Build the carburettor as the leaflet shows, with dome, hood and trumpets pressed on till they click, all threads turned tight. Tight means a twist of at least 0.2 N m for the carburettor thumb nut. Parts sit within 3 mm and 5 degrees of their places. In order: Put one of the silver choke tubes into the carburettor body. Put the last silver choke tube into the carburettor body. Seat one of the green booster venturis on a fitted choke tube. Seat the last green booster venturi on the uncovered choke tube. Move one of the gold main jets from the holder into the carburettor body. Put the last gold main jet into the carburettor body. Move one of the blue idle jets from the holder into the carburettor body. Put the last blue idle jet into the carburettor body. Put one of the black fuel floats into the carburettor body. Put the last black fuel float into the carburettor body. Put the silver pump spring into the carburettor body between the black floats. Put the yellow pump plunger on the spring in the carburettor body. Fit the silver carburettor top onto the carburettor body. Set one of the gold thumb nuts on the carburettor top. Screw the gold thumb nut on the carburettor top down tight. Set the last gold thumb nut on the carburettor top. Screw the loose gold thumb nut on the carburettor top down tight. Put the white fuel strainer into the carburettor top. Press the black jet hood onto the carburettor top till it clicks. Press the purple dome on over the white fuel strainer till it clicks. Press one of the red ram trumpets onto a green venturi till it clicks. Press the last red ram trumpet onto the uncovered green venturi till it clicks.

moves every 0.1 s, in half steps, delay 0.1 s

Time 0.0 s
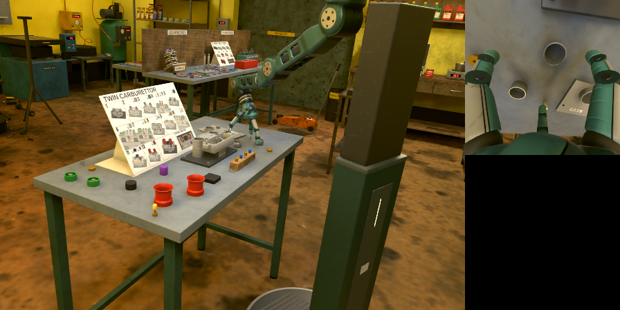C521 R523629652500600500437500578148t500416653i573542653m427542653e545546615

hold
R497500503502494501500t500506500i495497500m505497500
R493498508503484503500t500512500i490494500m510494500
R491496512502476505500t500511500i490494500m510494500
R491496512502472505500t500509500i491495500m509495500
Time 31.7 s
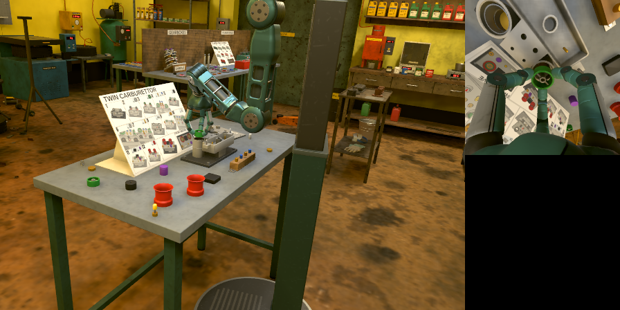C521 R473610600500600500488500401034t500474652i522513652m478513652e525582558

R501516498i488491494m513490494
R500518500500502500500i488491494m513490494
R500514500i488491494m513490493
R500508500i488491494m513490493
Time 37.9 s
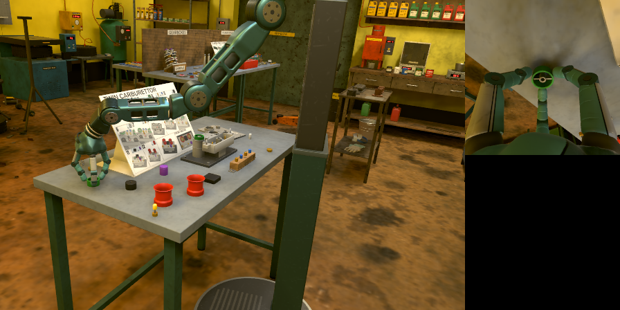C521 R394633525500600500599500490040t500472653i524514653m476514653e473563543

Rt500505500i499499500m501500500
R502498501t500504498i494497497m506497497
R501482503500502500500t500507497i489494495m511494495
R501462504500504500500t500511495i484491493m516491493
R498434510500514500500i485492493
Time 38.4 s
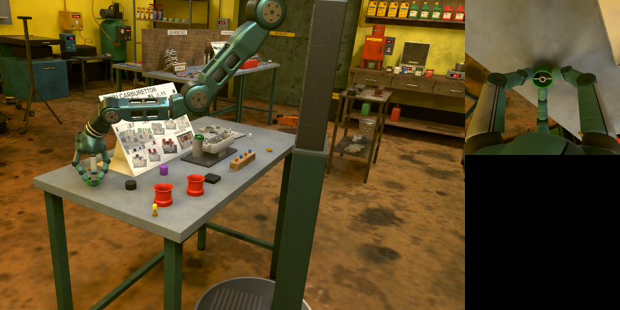C521 R394632525500600500599500489035t500474653i523513653m478513652e474564543

R500414517500522500500
R501400522500528500500t500510496
R503398522501530498500
R500396523501532498500
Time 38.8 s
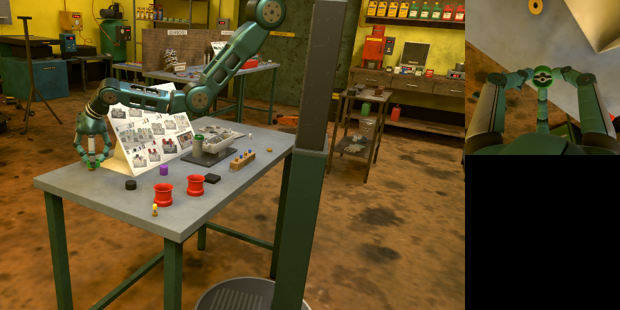C521 R394613529499600500596501473034t500475652i522513652m478513652e474564543

R499398525501534498500
R499404525501534498500
R500414528501536498500
R500420528500536500500
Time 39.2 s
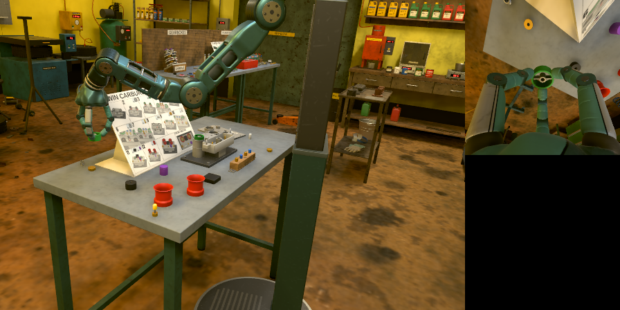C521 R394595533499600500589500454034t500475652i522513652m478513652e469560542

R500422528500536500500
R500424528501536498500
R500424528501536498500
R500426528501536498500
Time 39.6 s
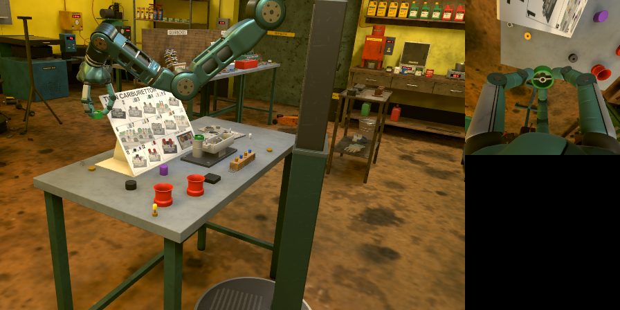C521 R394576540500600500571500430034t500475652i522513652m478513652e461552542

R499428527500536500500
R501440522500530500500
R501454515500522500500
R501476509501512498500
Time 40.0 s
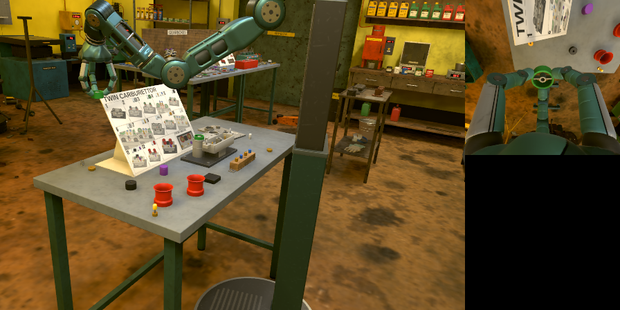C521 R394563544499600500554500416034t500475652i522513652m478513652e456545542

hold
hold
hold
B499500497
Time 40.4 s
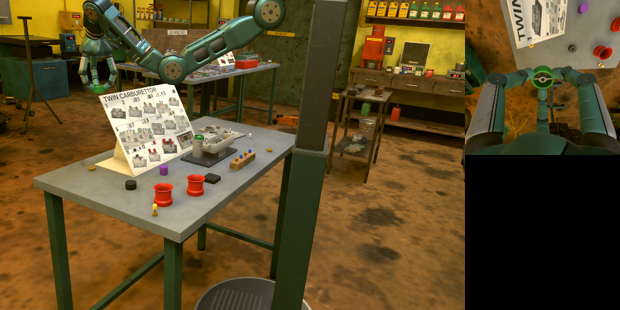C521 R395560545500600500550500413034t500475652i522513652m478513652e454543542

B495500490
B488500478
R503498503 B481501467
B476501457
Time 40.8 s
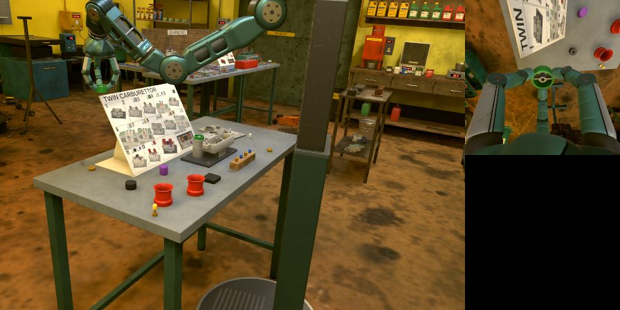C521 R396561552500600500546500411034t500475652i522513652m478513652e456543545

B471501449
B467502441
B463502432
R500500500 B460502426
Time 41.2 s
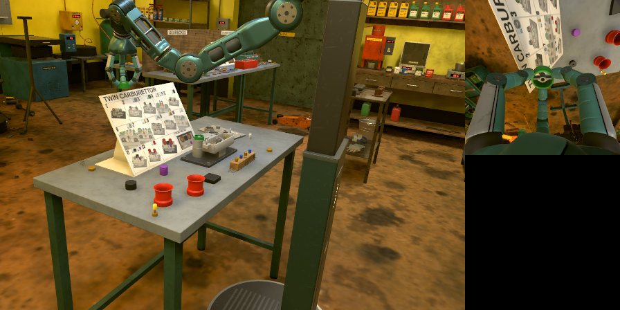C521 R411560573500600500530500405034t500475652i522513652m478513652e467543555

B458503423
R504498501 B458503418
B458503419
Ri485493494m515493493 B459503422
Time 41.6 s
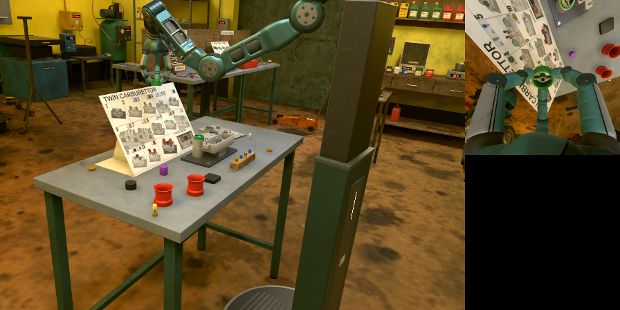C521 R439560600500600500505500400034t500475652i522513652m478513652e491543569

B461503425
B464503430
R496500499 B468502438
Ri485493494m515493494 B472502448
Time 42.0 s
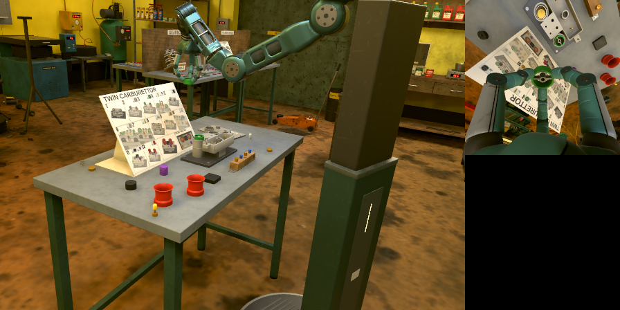C521 R463560614500600500486500401034t500475652i522513652m478513652e506543574

Ri485493494m515493494 B477501458
R496502501i485493494m515493494 B483501468
Ri485493493m515493493 B489501479
R496502501i485493493m515493493
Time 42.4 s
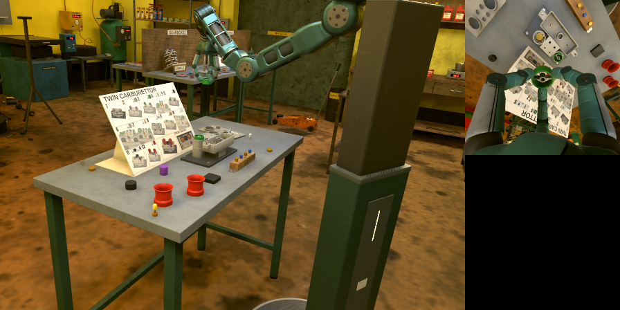C521 R479560619500600500475500403034t500475652i522513652m478513652e518543575

R496502501i485493493m515493493
Ri485493494m515493494
Ri485493494m515493494
Ri485493494m515493494
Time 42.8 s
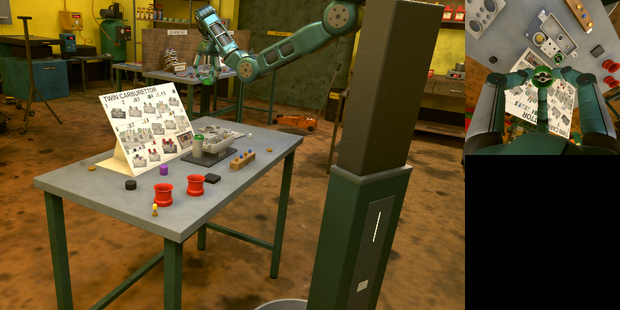C521 R479561620500600500474500403034t500475652i522513652m478513652e519543575

Ri485493494m515493493
Ri485493493m515493493
Ri485493493m515493493
Ri485493494m515493494
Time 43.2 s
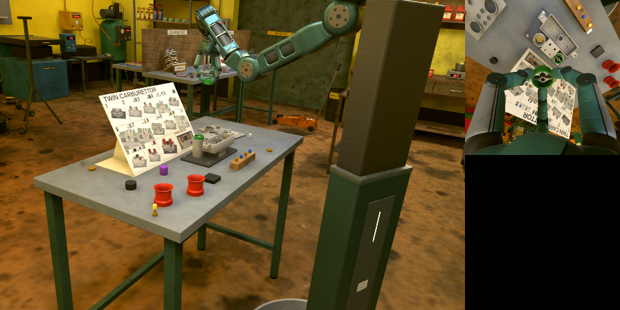C521 R479560620500600500474500403034t500475652i522513652m478513652e519543576

Ri485493494m515493494
Ri485493494m515493494
R502508501500504500500i485493493m515493493
R506524502500512500500i485493493m515493493
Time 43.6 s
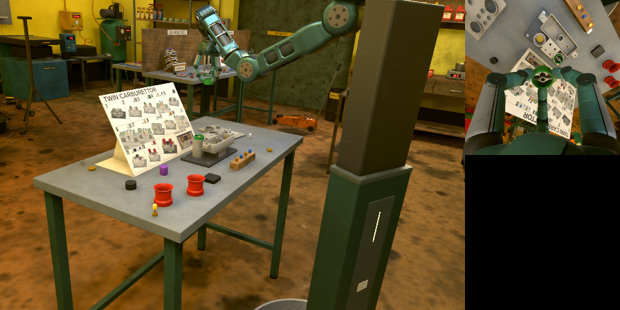C521 R479561620500600500474500404034t500475652i522513652m478513652e519543576

R508544503500520500500i485493494m515493493
R509562503500528500500i485494494m515493494
R513576505500532500500i485494494m515493494
R514580507500534500500i485493494m515493494
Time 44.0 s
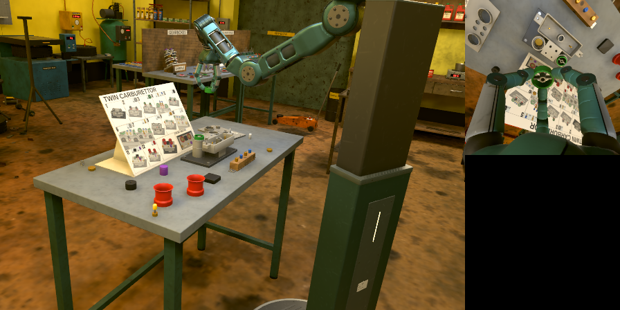C521 R481573621500600500456500410034t500475652i522513652m478513652e522547574

R512580507500536500500i485493494m515493493
R513576505500538500500i485494494m515493493
R511574504500536500500i485494493m515493493
R511574504500536500500i485494494m515493494
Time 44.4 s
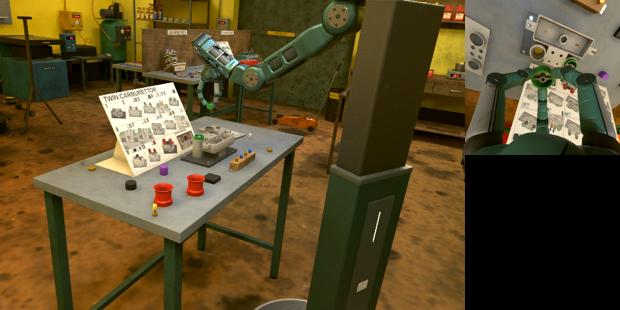C521 R484587622500600500436500423034t500475652i522513652m478513652e525550574

R511574504500536500500i485494494m515494494
R513572505500536500500i485494494m515494494
R511566506502532501500i485494494m515494494
R508554503500522500500i485494494m515494494
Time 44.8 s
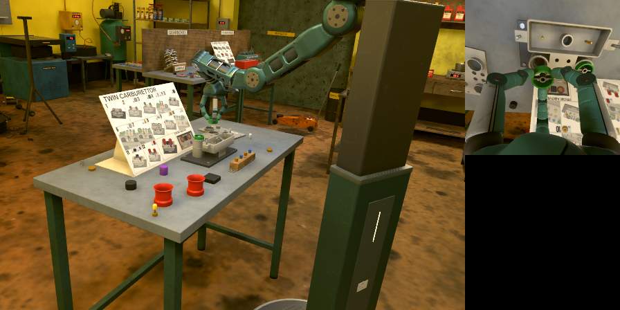C521 R486603623500600500419500442034t500475652i522513652m478513652e526551575

R504538501500512500500i485494494m515494494
Ri485494494m515494494
Ri485494494m515494494
Ri485494494m515494494
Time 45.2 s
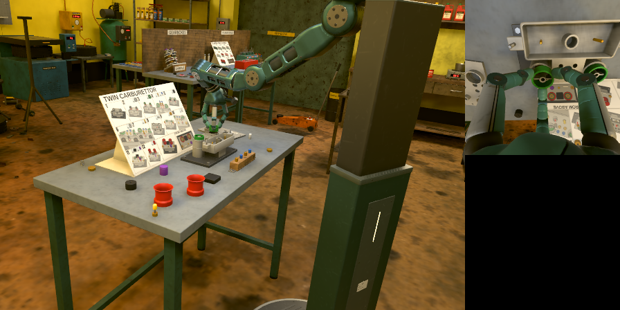C521 R487610623500600500414500449034t500475652i522513652m478513652e526550576

Ri485494494m515494494
R499500504i485494494m515494494
R498500510i485494494m515494494
R498500512i485494494m515494494
Ri485494494m515494494
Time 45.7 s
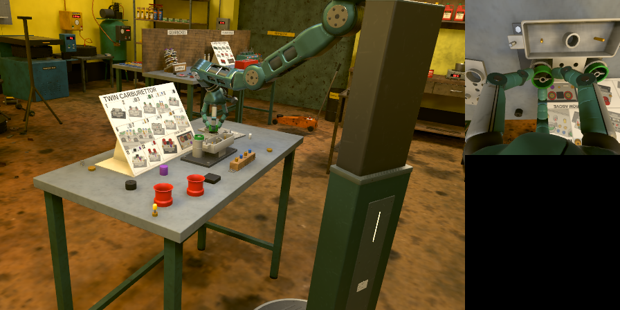C521 R487609625500600500414500448034t500475652i522513652m478513652e525548577

Ri485494494m515494494
Ri485494494m515494494
Ri485494494m515494494
R500502500i485494494m515494494
R502506501i485494494m515494494
R502512501i485494494m515494494
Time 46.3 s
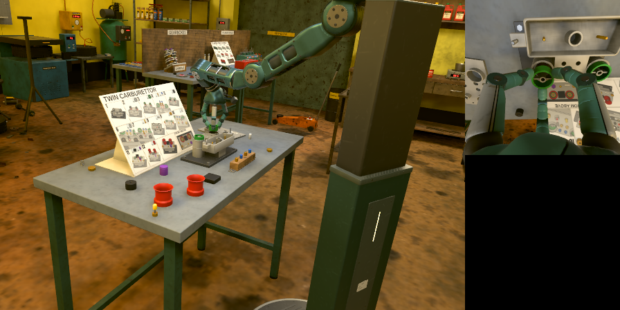C521 R487610625500600500414500448034t500475652i522513652m478513652e525548578

R500516500i485494494m515494494
R500516500i485494494m516494493
R500512500i485494494m516494493
R500508500i485494494m516494494
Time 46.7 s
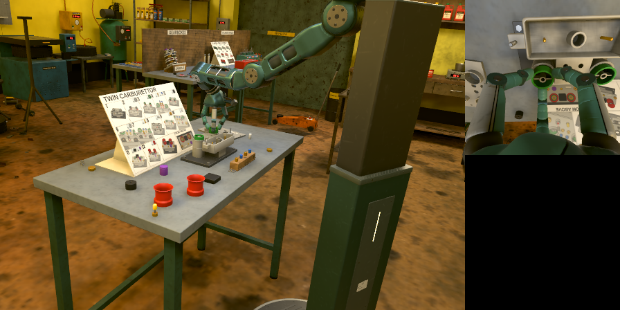C521 R487613625500600500414500448034t500475652i522513652m478513652e525548578

Ri485494494m515494494
Ri485494494m516494494
Ri485494494m516494493
Ri485494494m516494493
Rt500506498i491497497m509497497
Rt500501500i499500500m501500500
Rt500499500i501500500m499500500
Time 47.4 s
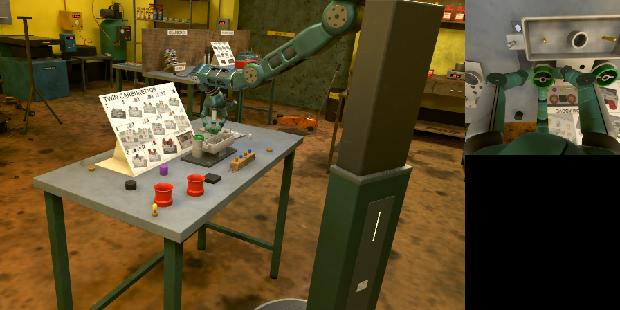C521 R487614625500600500414500448036t500474653i523513653m477513653e525548578

Rt500498500i501501500m499501500
Rt500498500i501501500m499501500
Rt500498500i502501500m498501500
Rt500497500i503502500m497502500
hold
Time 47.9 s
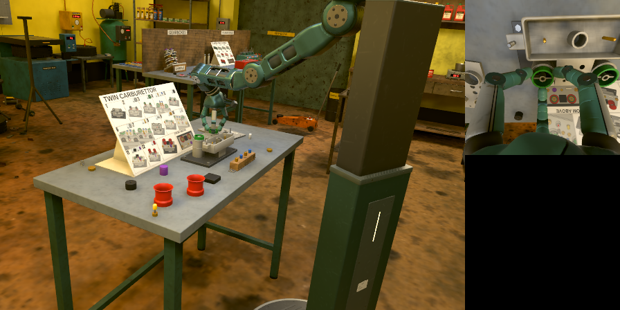C521 R487614625500600500414500448040t500472653i525514653m476514653e525548578

Rt500498500
hold
R503490499t500499500
R505472498500496500500
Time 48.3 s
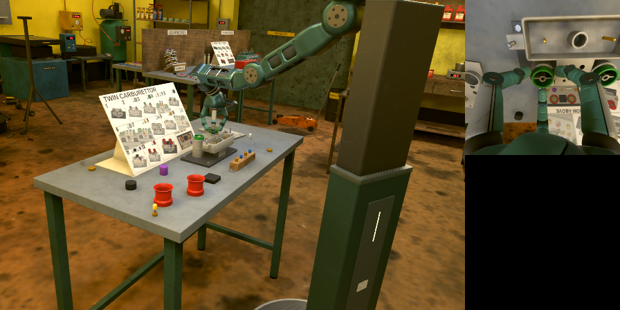C521 R487614625500600500414500448046t500469653i527516653m473516653e525548578

R515464488500488500500
R530470475500476500500
R545484463500466500500
R552496457500460500500
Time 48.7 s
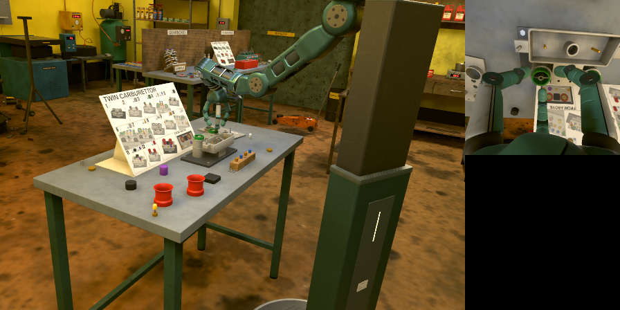C521 R491607622500600500421500439046t500468653i527516653m473516653e529555574

R552506457500460500500
R551510459500460500500
R549510460501460498500
R549510460501460498500
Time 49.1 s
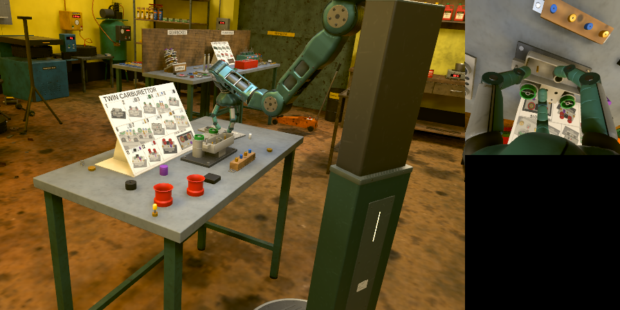C521 R503608612500600500445500416046t500468653i527516653m473516653e545571562

R549514460500460500500
R550522461498460499500
R550530461498462499500
R550540461500462500500
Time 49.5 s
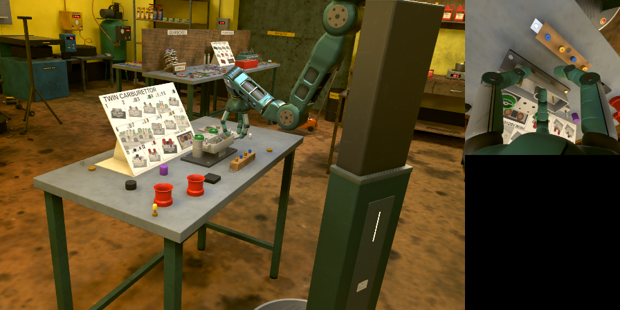C521 R512612605500600500468500405046t500468653i527516653m473516653e555577555

R545542463500464500500
R537538469500470500500
R525526479500480500500
R512514490500490500500
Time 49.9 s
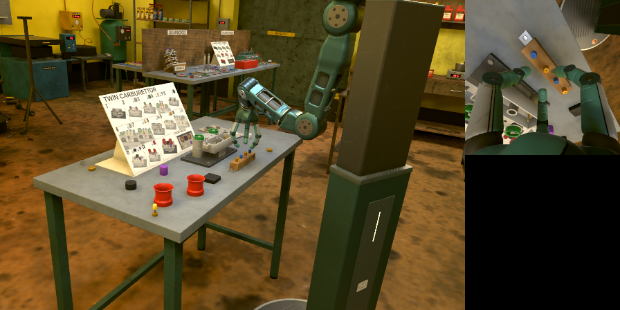C521 R521620597500600500491500400046t500468653i527516653m473516653e570581545

hold
hold
hold
R497512501t500505500i495497500m505497500
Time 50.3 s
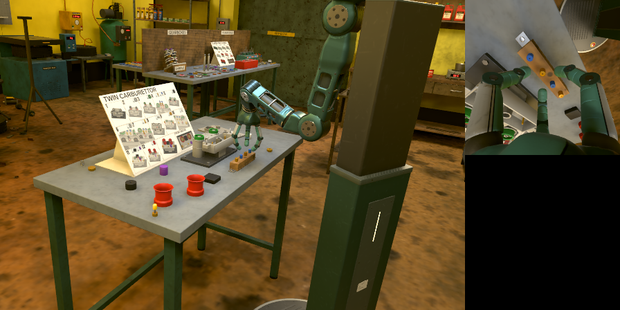C521 R521621597500600500494500400046t500468653i527516653m473516653e572582543

R497526501
R498532499t500505500i495497500m505497500
R500528500t500505500i495497500m506497500
R500518500t500505500i495497500m505497500
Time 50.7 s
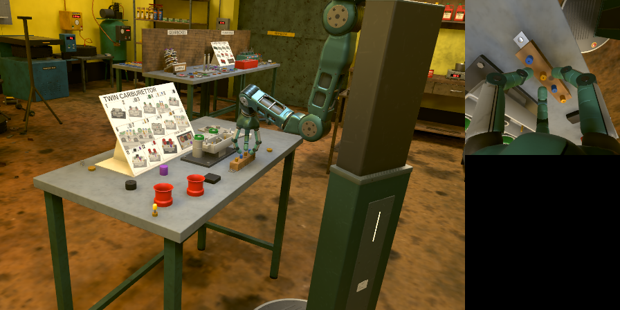C521 R521626597500600500494500400035t500474653i522513653m478513653e573582543

Rt500505500i495497500m506497500
Rt500505500i494497499m506497499
Rt500505500i494497499m506497499
Rt500505500i495497500m505497500
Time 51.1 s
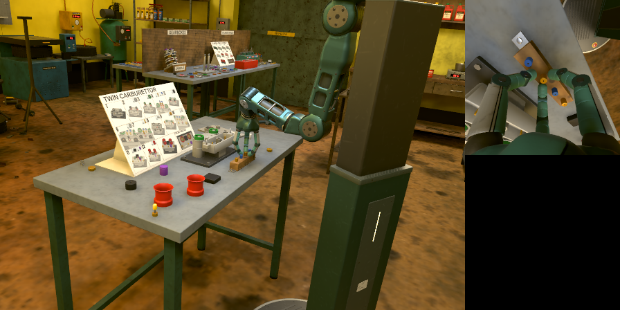C521 R521627597500600500494500400021t500481653i516509653m485509653e573582543

Rt500505500i496498500m504498500
Rt500505500i496498500m504497500
Rt500505500i495497500m505497500
Rt500501499i499499499m501499499
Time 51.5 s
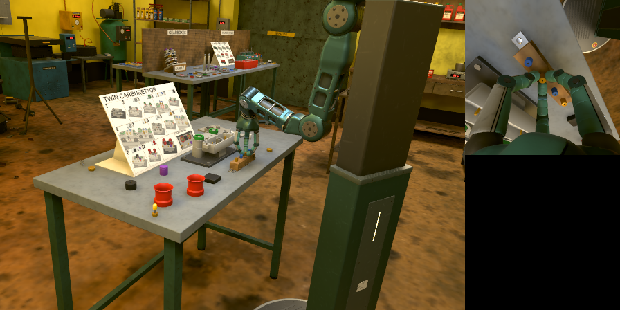C521 R521627597500600500494500400011t500486653i512507653m489506653e573582543

Rt500503498i495497497m505497497
Rt500507496i491495494m510495494
Rt500509496i488493493m512493493
hold
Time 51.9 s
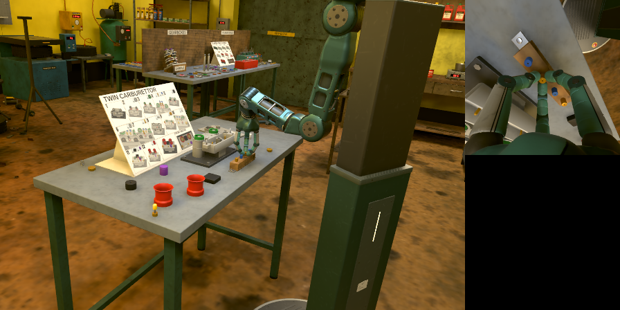C521 R521627597500600500494500400008t500487652i511506652m490506653e573582543

hold
R500480500
R500460500
R497446503
R492440505500496500500
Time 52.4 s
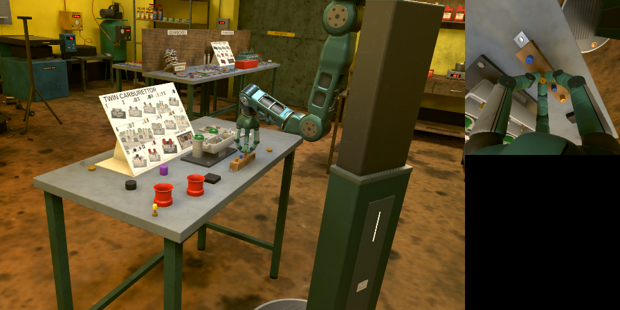C521 R521622597500600500494500400008t500488652i511506652m490506652e572582544

R472438513500488500500
R451440523500478500500
R431442532500472500500
R422446538500468500500
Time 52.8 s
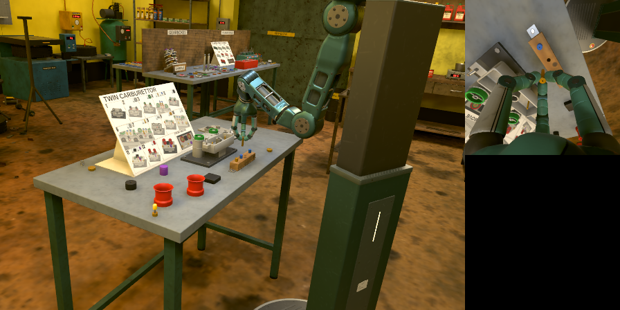C521 R516611600500600500502500400008t500488652i511506652m490506652e566580548

R417458540500466500500
R415474541500464500500
R415488539500464500500
R420498537499466502500
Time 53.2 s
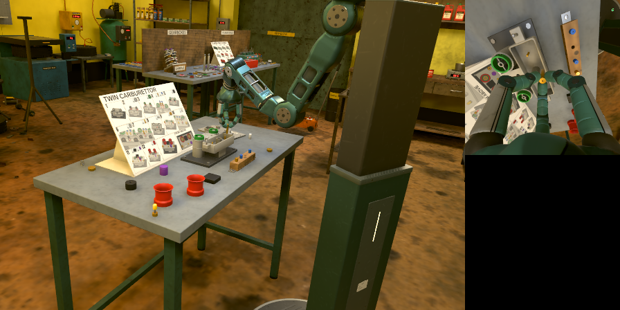C521 R499602608501600500526500403008t500488652i511506652m490506652e551575558

R441512527499476502500
R466522517501486503500
R487520506501494503500
hold
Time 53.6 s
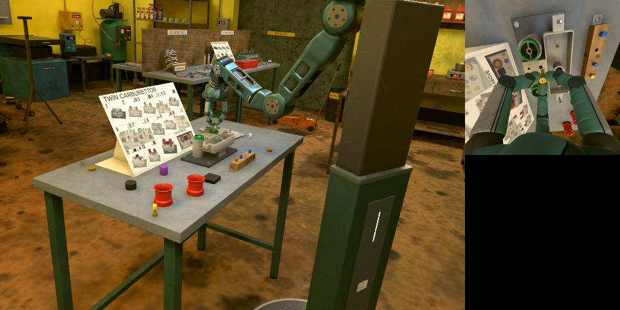C521 R485604614500600500544500410008t500488652i511506652m490506652e544570563

hold
hold
R499506497
R497512497
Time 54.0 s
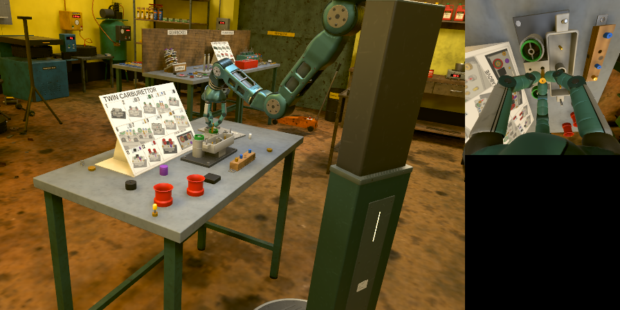C521 R486605614500600500544500410008t500488652i511506652m490506652e544570563

R499518497
R500518500
R500520500
R500524500
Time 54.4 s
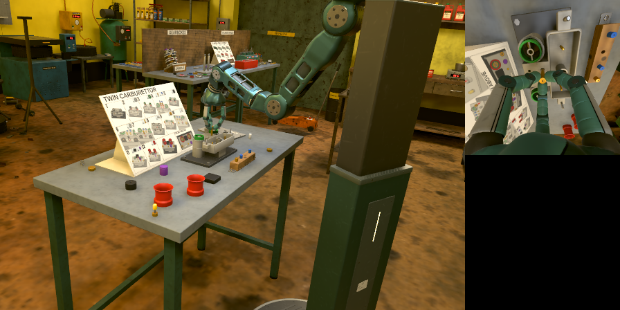C521 R485608613500600500544500410008t500488652i511506652m490506652e545571562

R500524500
R500520500
R502512501
hold
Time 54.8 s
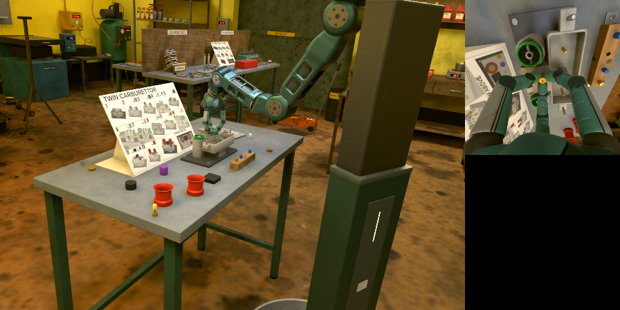C521 R485613613500600500544500410008t500488652i511506652m490506652e546571561

R500500500
hold
Rt500506497i492495495m509496495
Rt500502499i497498498m503498498
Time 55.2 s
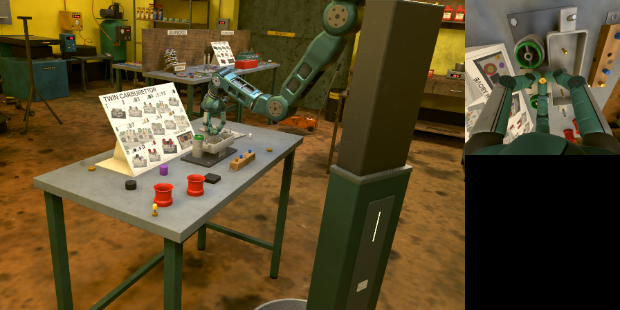C521 R485613613500600500544500410008t500488652i511506652m490506652e546571561

Rt500499500i501500500m499500500
Rt500499500i501501500m499501500
Rt500498500i501501500m499501500
Rt500498500i502501500m498501500
Rt500495500i504503500m494503500
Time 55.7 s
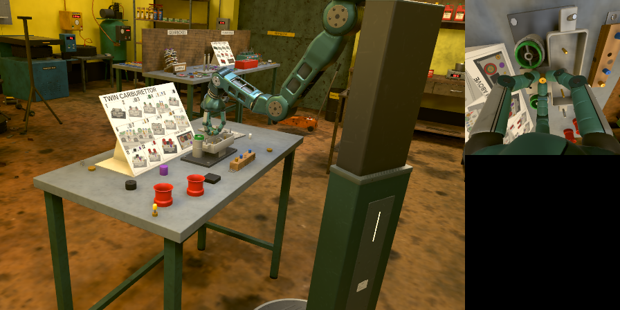C521 R485613613500600500544500410013t500485652i513508653m488507653e546571561

Rt500489500i509505500m490506500
Ri508505500m491505500
hold
hold
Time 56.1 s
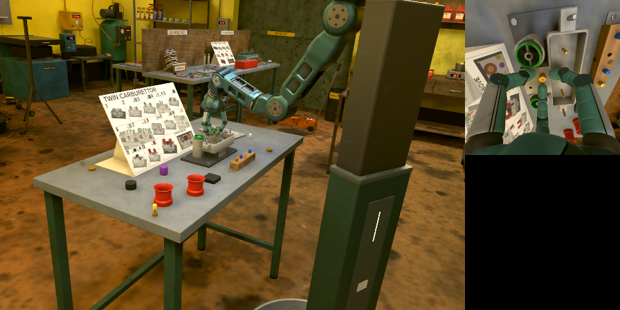C521 R485613613500600500544500410030t500476652i520512652m480512653e546571561

hold
R501496498
R503480497
R507466492500498500500
